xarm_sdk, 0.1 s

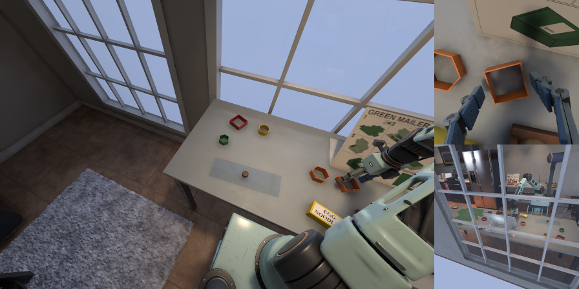R 475 -263 56, 0 1 -100, 48 -88 -1, 82. Base. Camera -15 165 710, 52 24 -82, 41 -91 0
arm.set_servo_cartesian([474.9, -263.3, 55.9, -179.6, 0.0, 28.6])
arm.set_gripper_position(506)
base.move(0.0, 0.0, 0.0)

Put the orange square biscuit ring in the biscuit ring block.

arm.set_servo_cartesian([474.0, -263.7, 45.9, -179.6, 0.0, 28.5])
